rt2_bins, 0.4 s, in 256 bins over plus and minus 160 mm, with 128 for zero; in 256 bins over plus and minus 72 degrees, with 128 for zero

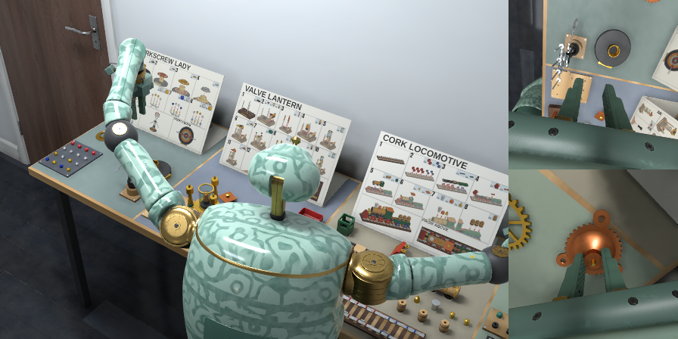R 535 -642 33, 0 -1 -100, 80 60 -1, 23. L 516 579 284, -1 0 -100, 97 -26 -1, 28. Base. Camera -893 -292 1299, 75 26 -60, 34 -94 2

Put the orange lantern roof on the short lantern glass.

0 117 132 177 128 128 128 255 128 128 128 128 128 128 191 128 128 128
